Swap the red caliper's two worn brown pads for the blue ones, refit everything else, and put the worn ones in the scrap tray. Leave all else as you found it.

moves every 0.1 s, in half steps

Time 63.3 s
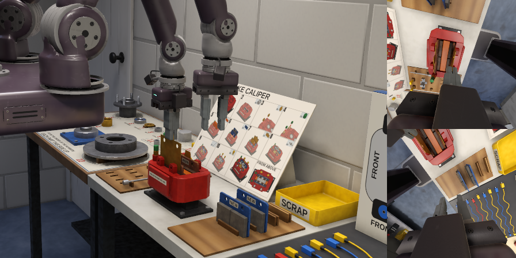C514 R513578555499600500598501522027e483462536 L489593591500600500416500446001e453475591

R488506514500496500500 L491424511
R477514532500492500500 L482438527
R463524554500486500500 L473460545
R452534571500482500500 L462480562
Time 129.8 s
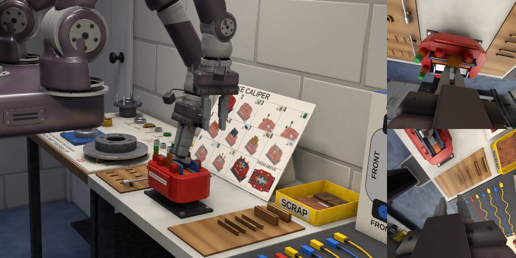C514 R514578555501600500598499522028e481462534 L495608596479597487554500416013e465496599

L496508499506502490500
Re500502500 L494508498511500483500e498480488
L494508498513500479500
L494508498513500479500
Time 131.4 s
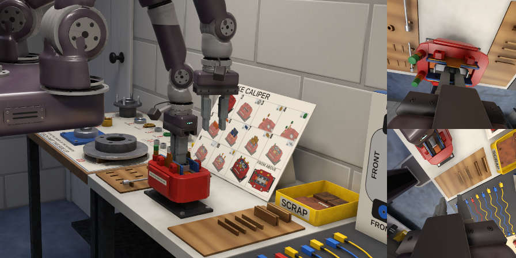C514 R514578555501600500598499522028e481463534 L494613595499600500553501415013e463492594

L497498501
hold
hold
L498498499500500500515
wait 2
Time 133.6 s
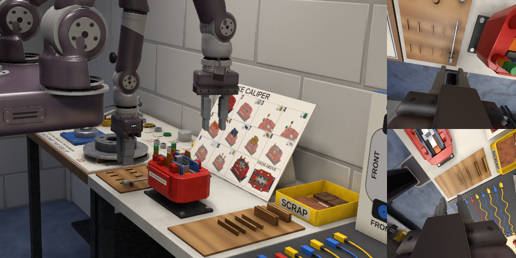C514 R514578555501600500598499522028e481462534 L456623615499600500553500415028e456495615

L490556503
L496538500
hold
hold
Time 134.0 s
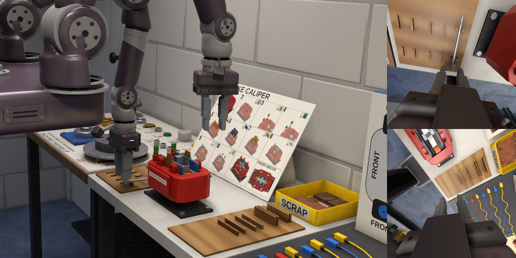C514 R514578555501600500598499522028e481462534 L455631615499600500553500415028e459504617

hold
hold
hold
L499500497
hold
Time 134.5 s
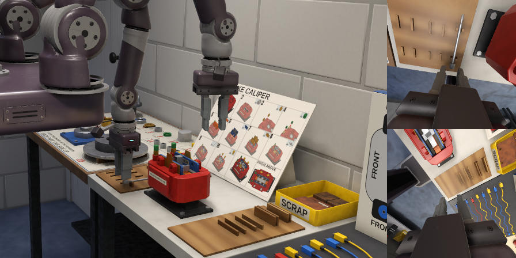C514 R514578555501600500598499522028e481462534 L455631615499600500553500415028e459504617

hold
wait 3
L500498500
hold
hold
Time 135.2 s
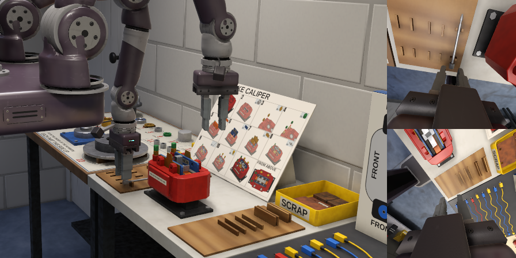C514 R514578555501600500598499522028e481462534 L455631615499600500553500415028e459504616

hold
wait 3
L496512500
L496526500
L496530499
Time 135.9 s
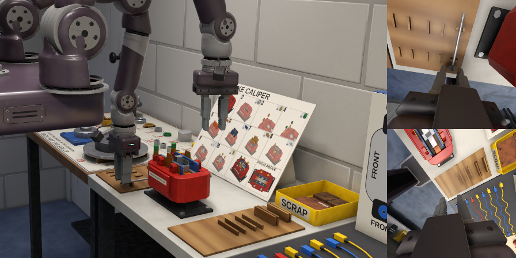C514 R514578555501600500598499522028e481462534 L455635615499600500553500415028e459507617

L498526499
L498514499500498500500
L498504499
hold
hold
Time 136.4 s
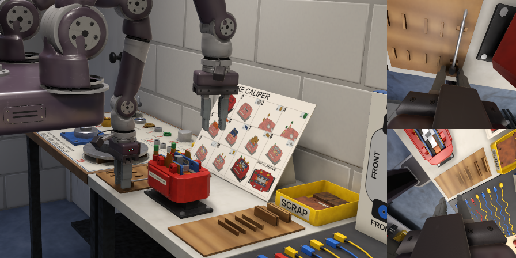C514 R514578555501600500598499522028e481462534 L455638615499600500554500416028e460510617

L498498499500500500472
hold
hold
hold
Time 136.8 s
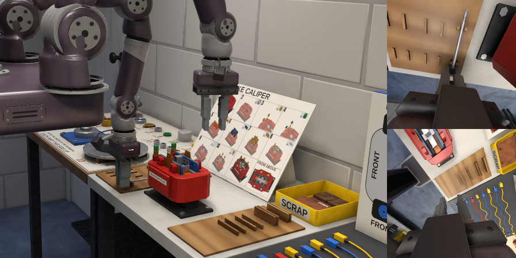C514 R514578555501600500598499522028e481462534 L455638615499600500554500416013e460510617

L498490499
L498476499
L495462491
L486454475
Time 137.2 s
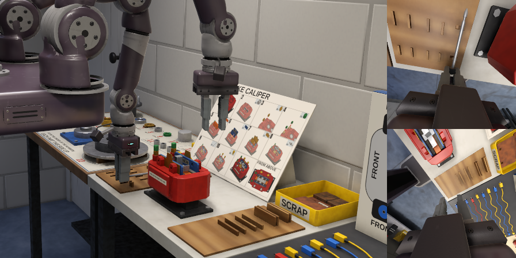C514 R514578555501600500598499522028e481462534 L454632614499600500554500416013e459506616

L479444457
L472438441
L467436426
L467436416
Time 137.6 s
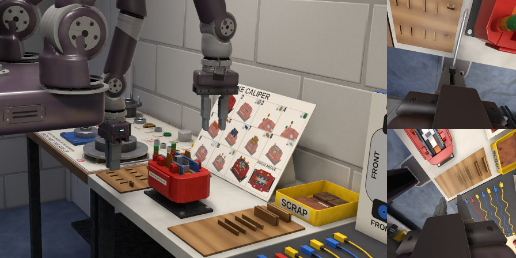C514 R514578555500600500598500522028e481462534 L449619601499600501554501416013e458494604

L476442409
L490452401
L513472398
L534492399
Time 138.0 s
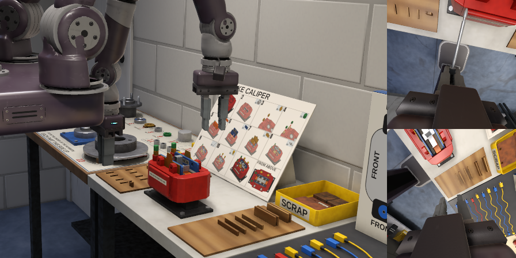C514 R514578555501600500598499522028e482462534 L449611580499600501554502416013e454484582

L548508407
L554516420
L550514445
L540508471
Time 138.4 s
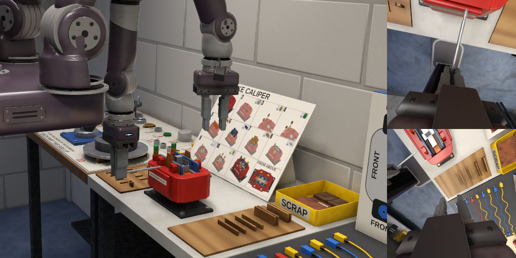C514 R514578554501600500598499522028e482462534 L460614566498600501554501416013e454486568

L526504489
hold
hold
L498498499
hold
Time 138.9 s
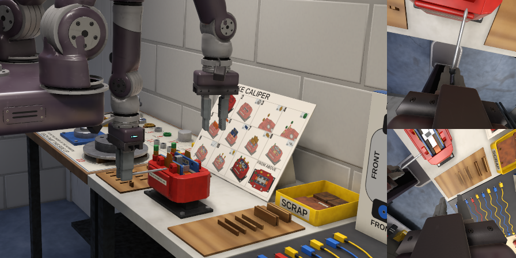C514 R514578555501600500598499522028e482462534 L462614565499600500554501416013e455487568

hold
hold
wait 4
L497500501
hold
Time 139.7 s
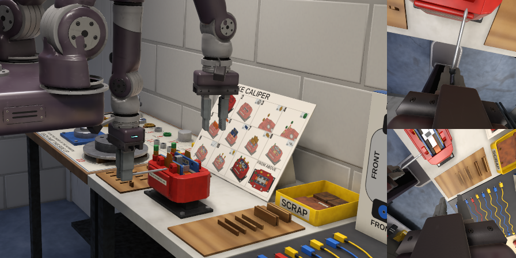C514 R514578555500600500598499522028e482462534 L462615565499600500554501416013e455487568

L497498501
hold
hold
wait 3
L502498505
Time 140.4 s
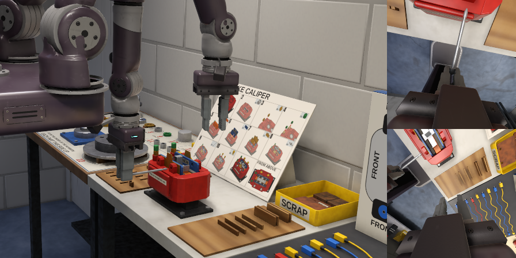C514 R514578555500600500598499522028e482462534 L462615565499600500554501416013e455487568

L508500507499500497500
L511500509
L513498512
L514498512
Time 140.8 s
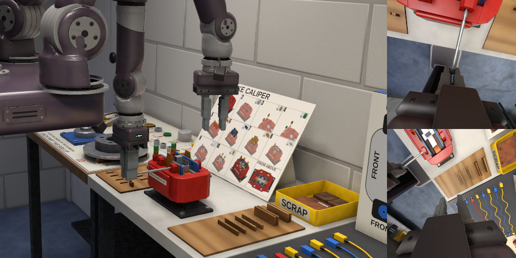C514 R514578555501600500598499522028e482462534 L465615567500600500554500416013e456488570

L515498510
L517498511
L517498511
L520498515e502504516
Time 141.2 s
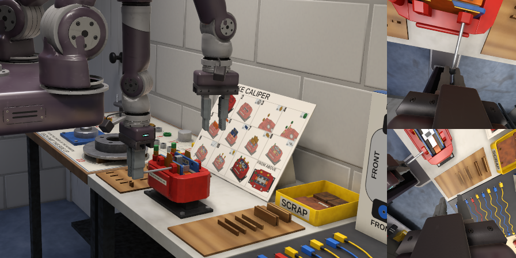C514 R514578555501600500598499522028e482462534 L469615570500600500554500416013e458488572

Re500500500 L524498516e497504523
L525498519e500504522
L527496519e507502520
L525498519e510504519
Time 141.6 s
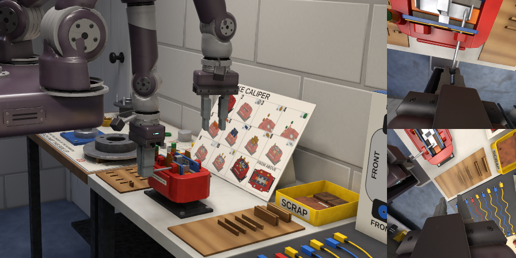C514 R514578555501600500598499522028e481462534 L475615573500600500554500416013e458489577

L524498516
L520500515
L516498513
L514498512
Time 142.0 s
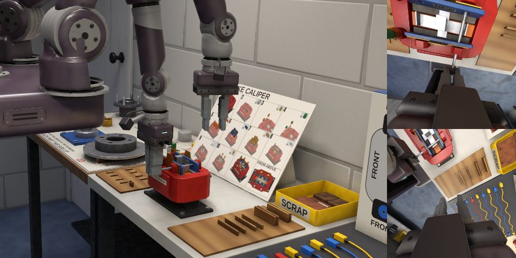C514 R514578555501600500598499522028e481462534 L479615576500600500554500416013e460490580

L515498510
L515498510
L513498510
L513498512
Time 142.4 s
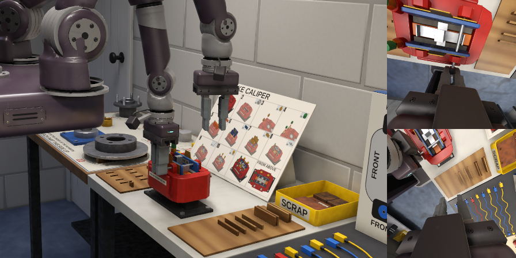C514 R514578555501600500598499522028e481462534 L483615578500600500554500416013e461490582

L514498512
L515498510
L511498509
L506498507
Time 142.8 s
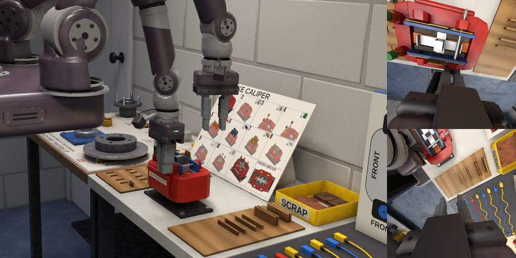C514 R514578555501600500598499522028e481462534 L486615580500600500554500416013e462491583

hold
hold
L497498501
hold
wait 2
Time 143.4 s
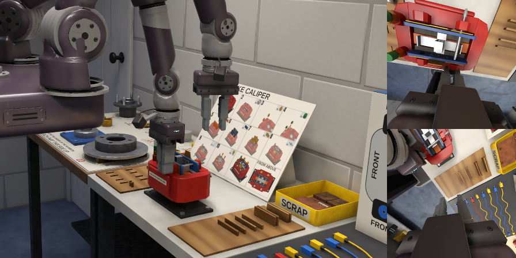C514 R514578555500600500598499522028e481462534 L486615581500600500554500416013e462491584

L497498501500500500515
hold
hold
hold
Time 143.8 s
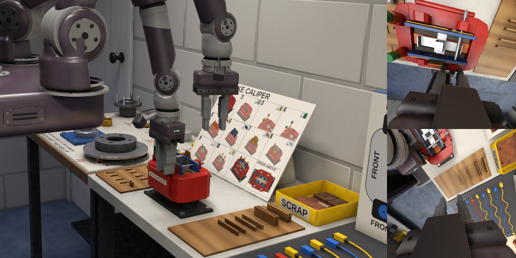C514 R514578555501600500598499522028e481462534 L486615581500600500554500416028e462491584

L498492499
L498474499
L494456509
L487444527
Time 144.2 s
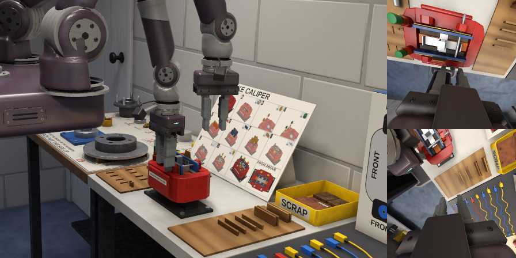C514 R514578554500600500598500522028e481462534 L486608582500600500554500416028e460487584

L478444549
L468454573
L461468590
L461480603
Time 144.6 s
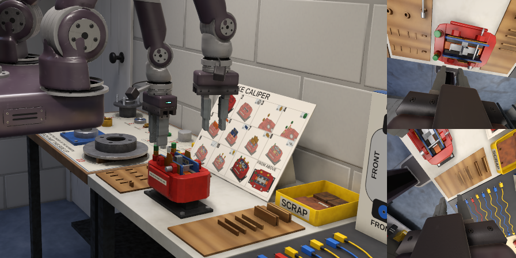C514 R514578555500600500598499522028e481462534 L480600598500600499554499416028e454478594

L467494608502502501500
L478512608
L493532603
L512554593
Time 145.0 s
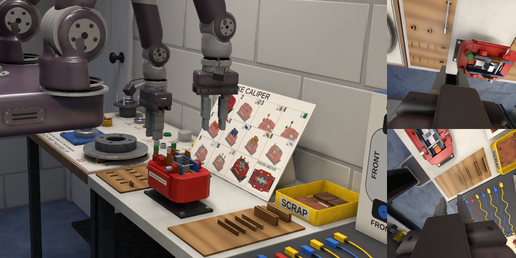C514 R514578555501600500598499522028e481462534 L477604619500600499553499415028e452480610

L528570580
L537578564502500501500
L538582550
L530580538
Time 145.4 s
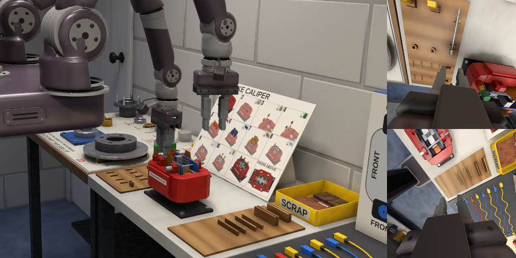C514 R514578555501600500598499522028e481462534 L484620632499600499553500415028e458497620

L522572526
L511558515
L504540506
L500520500
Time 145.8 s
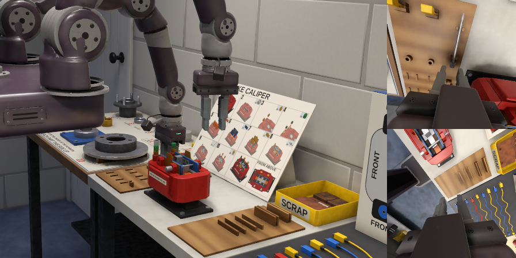C514 R514578555501600500598499522028e481462534 L487631635499600499553500415028e461509623

hold
hold
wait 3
L500498500
hold
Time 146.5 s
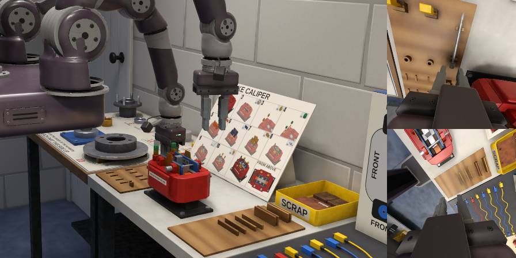C514 R514578555501600500598499522028e481462534 L487632635499600499553500415028e461510623

hold
hold
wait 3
L499512497
L499524497
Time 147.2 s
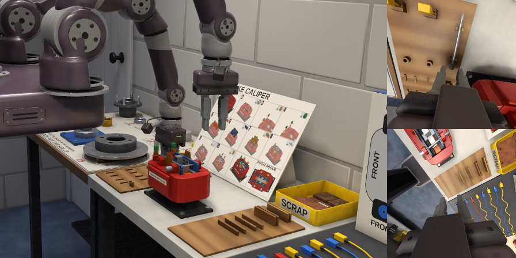C514 R514578555501600500598499522028e481462534 L487634635499600499553500415028e461511623

L498528499
L498524499
L498516499
hold
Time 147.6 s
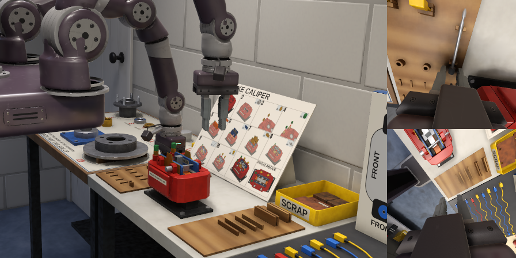C514 R514578555501600500598499522028e481462534 L487638635499600499553500415028e462516623

hold
hold
L498498499500498500472
hold
hold
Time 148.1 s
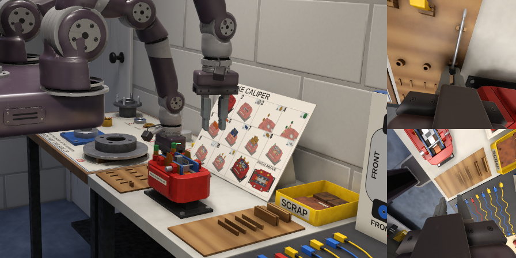C514 R514578555501600500598499522028e481462534 L487638635499600499554500416013e462516623

hold
L498488499
L498470499
L495454496
L489444491
